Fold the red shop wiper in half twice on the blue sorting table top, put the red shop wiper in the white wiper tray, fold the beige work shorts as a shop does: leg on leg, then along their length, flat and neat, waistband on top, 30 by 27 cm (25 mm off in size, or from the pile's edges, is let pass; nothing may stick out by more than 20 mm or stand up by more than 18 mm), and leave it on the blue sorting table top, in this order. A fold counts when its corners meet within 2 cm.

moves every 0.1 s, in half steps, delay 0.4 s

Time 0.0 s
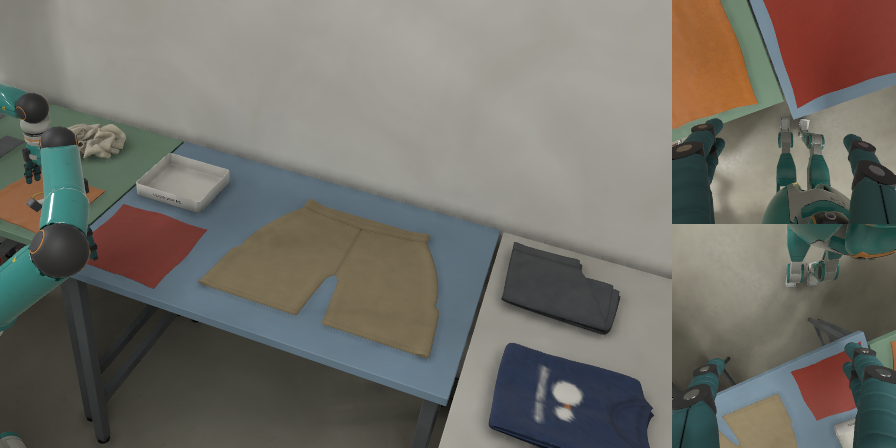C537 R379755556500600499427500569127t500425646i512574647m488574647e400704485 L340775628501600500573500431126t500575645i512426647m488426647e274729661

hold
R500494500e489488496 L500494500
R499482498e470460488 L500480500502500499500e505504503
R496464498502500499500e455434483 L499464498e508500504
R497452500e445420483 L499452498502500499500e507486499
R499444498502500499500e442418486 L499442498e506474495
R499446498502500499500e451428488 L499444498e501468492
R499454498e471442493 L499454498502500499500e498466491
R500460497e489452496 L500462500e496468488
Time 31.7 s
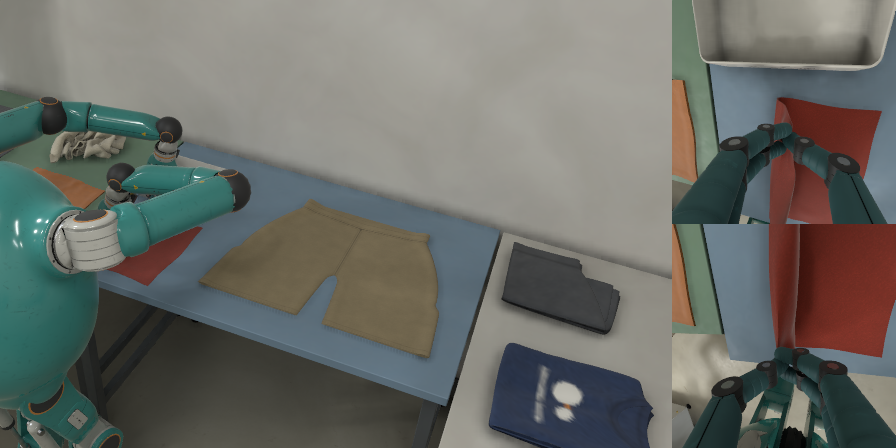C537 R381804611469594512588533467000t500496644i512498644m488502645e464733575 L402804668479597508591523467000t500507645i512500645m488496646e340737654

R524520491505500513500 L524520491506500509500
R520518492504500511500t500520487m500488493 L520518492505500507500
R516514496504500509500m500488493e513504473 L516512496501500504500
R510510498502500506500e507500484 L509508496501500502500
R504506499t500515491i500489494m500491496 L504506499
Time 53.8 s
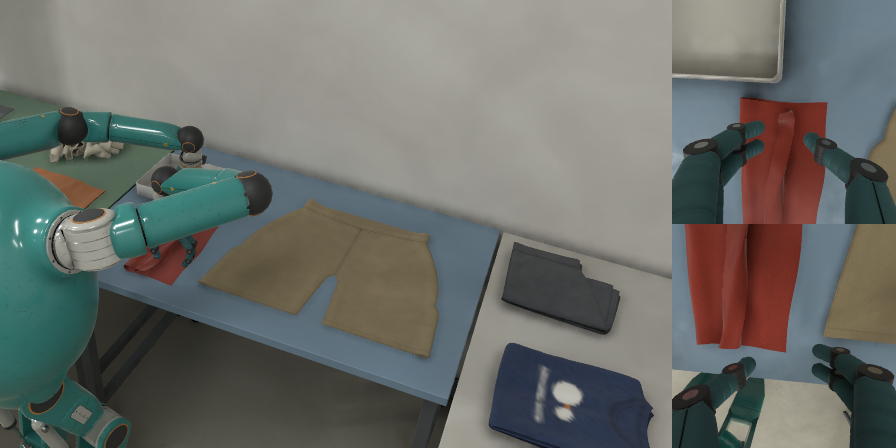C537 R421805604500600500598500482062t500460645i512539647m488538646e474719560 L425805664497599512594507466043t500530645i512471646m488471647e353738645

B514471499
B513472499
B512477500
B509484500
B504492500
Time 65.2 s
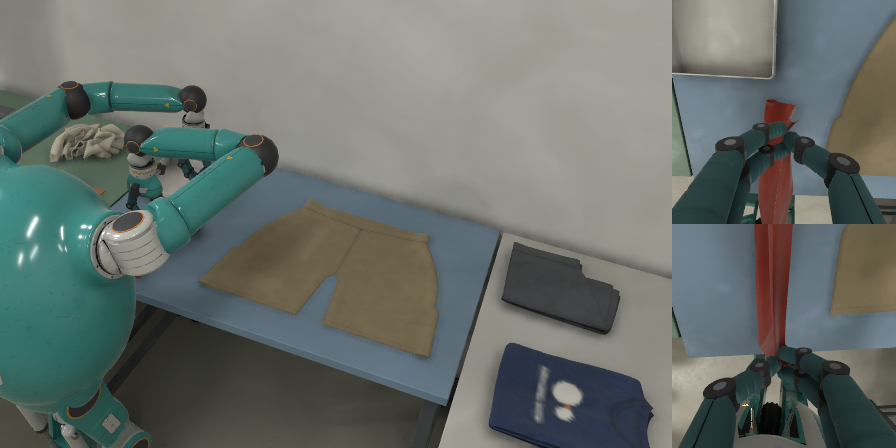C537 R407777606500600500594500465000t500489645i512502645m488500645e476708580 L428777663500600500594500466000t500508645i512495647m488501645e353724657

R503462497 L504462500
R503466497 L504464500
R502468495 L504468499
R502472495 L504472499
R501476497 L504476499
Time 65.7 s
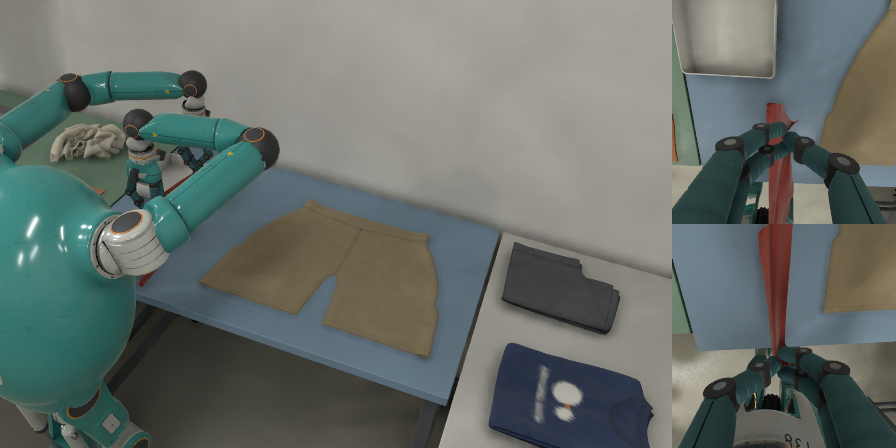C537 R408766605500600500594500465000t500489645i512502645m488500645e476702577 L429766662500600500594499466000t500508645i512495647m488501645e355719656

R501480497 L504478500
R503484497 L504482500
R501486497 L503486501
R501490497 L503490501
L501494502
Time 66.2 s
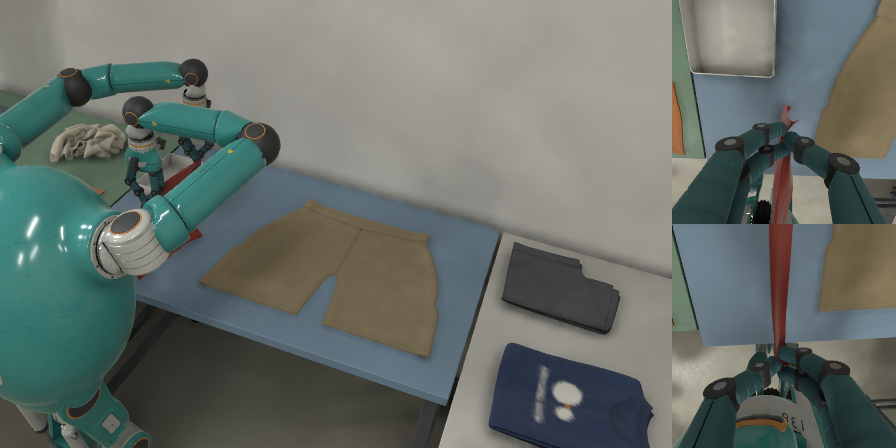C537 R408759604500600500594500465000t500489645i512502645m488500645e477698575 L429759661500600500594499466000t500508645i512495647m488501645e356715654

R500500500
hold
hold
hold
hold
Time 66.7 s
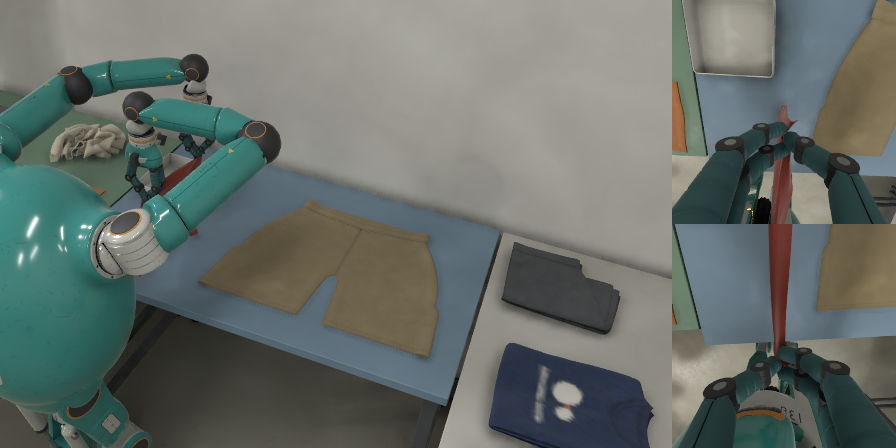C537 R409756604500600500594500465000t500489645i512502645m488500645e477697574 L430757661500600500594499465000t500508645i512495647m488501645e357713654

hold
hold
hold
hold
hold
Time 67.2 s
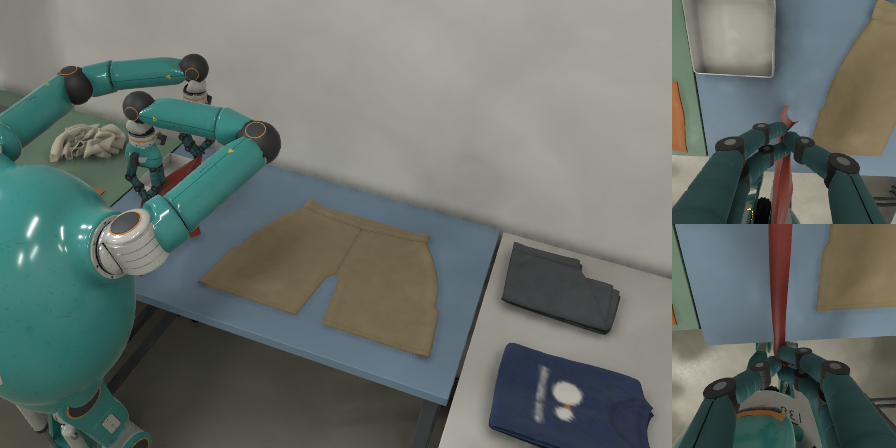C537 R409756604500600500594500465000t500489645i512502645m488500645e477697574 L430757661500600500594499466000t500508645i512495647m488501645e357713654

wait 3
R504502499 L504500500
R506504498 L508502499501500502500
R509506496 L509502496
R512508497 L509504496
R508508499e506500493 L507506497
R503510501500498500500e503500497 L504508499
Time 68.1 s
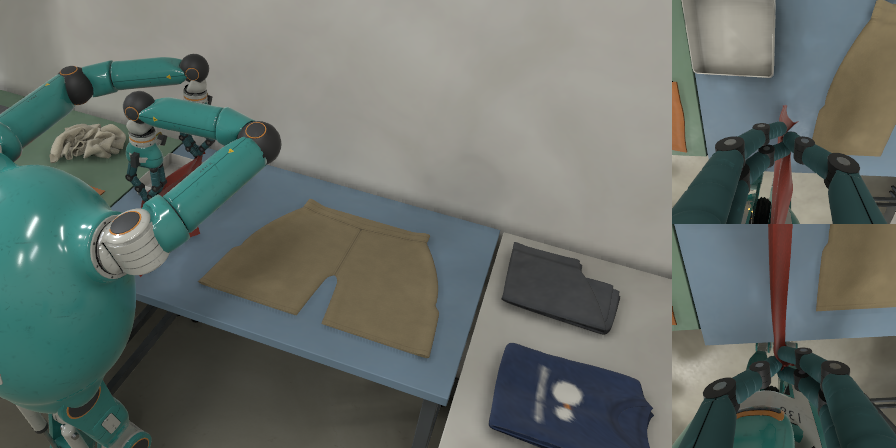C537 R409757604500600500594500465000t500489645i512502645m488500645e477697574 L430757661500600500594500465000t500508645i512495647m488501645e358713653

R496512501e500502504 L496508501
R491514504 L491512504
R485516506 L484516508
R480514508 L478512511
R477518507 L478518509
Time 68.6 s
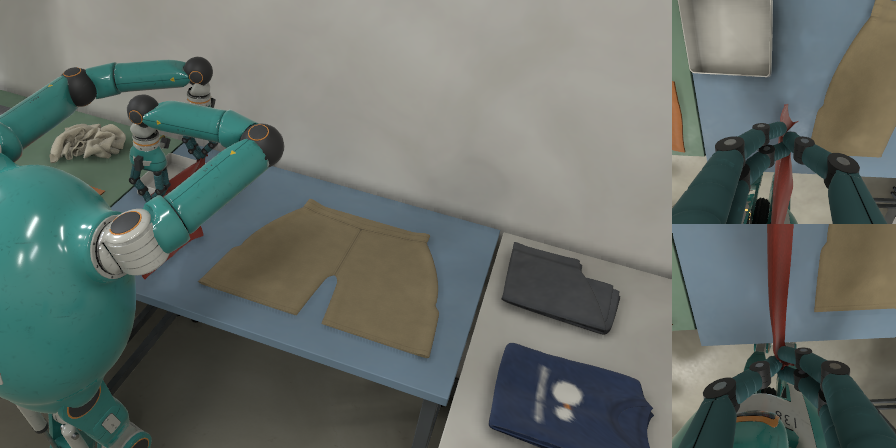C537 R411759603500600500594500466000t500489645i512502645m488500645e478698573 L432758660500600500594500465000t500507645i512495647m488501644e359714653

R477520507 L478520509
R478520509 L480520508
R480518508 L480520508
R479518506 L480520508
R479518506 L480518508
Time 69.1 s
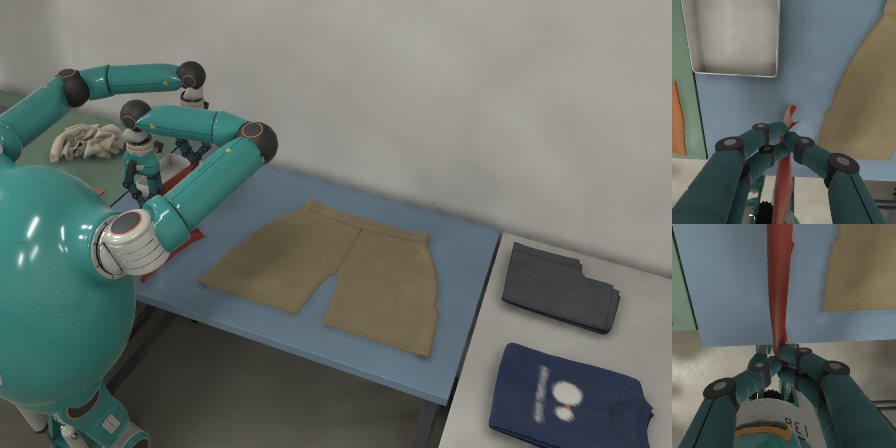C537 R405764605501600500594499466000t500489645i512502645m488500645e474700578 L426763662500600500594500465000t500507645i512495647m488501644e353717656

R480518508 L480518508
R480520508 L480518508
R481520505 L480518508
R481518505 L480518508
R480518508 L481518507
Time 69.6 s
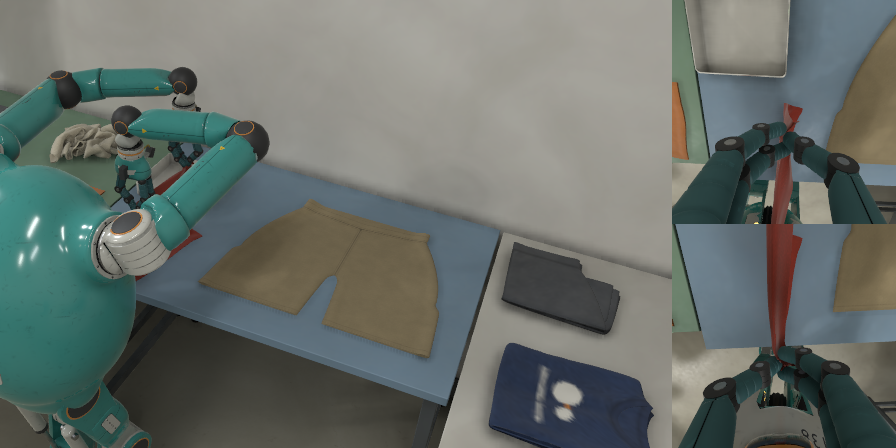C537 R400769608500600500594499466000t500489645i512502645m488500645e469703584 L420768664500600500594500465000t500507645i512495647m488501644e347720659

R480520508 L481520507
R481520505 L480520510
R481518505 L481518507
R479518506 L481518507
R481520507 L480520508
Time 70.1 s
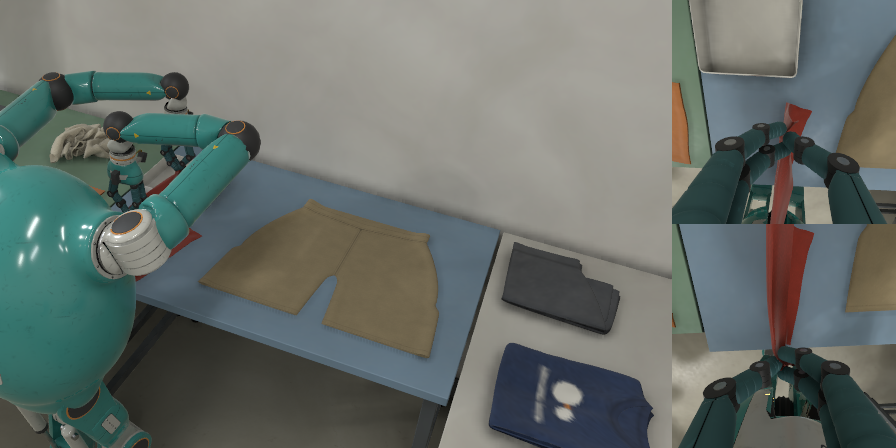C537 R394774610500600500594499466000t500489645i512502645m488500645e464706588 L415774666500600500594500466000t500507645i512495647m488501644e341723661

R481520507 L481520507
R481520507 L481520507
R481520505 L480520508
R481518505 L481518507
R479518506 L481518507
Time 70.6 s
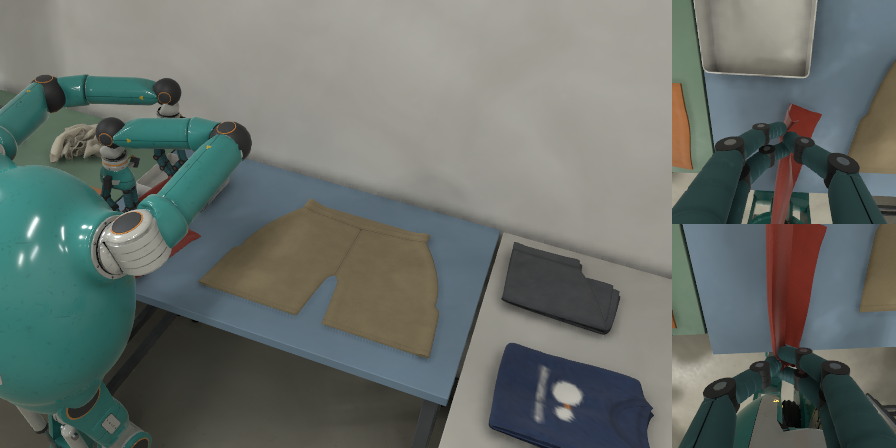C537 R389780612500600500594500466000t500489645i512502645m488500645e459709592 L409779668500600500594500466000t500507645i512495647m488501644e335726662

R481520507 L481520507
R483520507 L481520507
R483518505 L483518507
R484516504 L485516506
R487516505 L487514505
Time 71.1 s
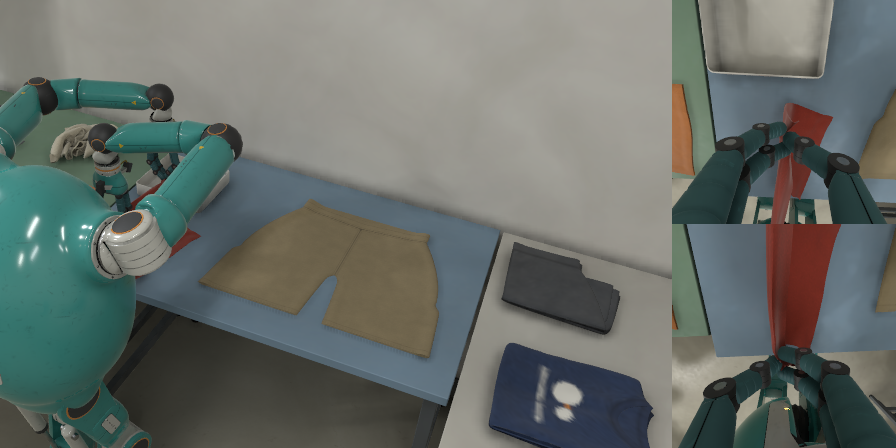C537 R383785613500600500594500466000t500489645i512502645m488500645e454712595 L404784670500600500594500465000t500507645i512495647m488501644e330728663

R487514505 L490514506
R489512504 L490512506
R490510502 L491510504
R492508501 L493508503
R494506502 L494506502
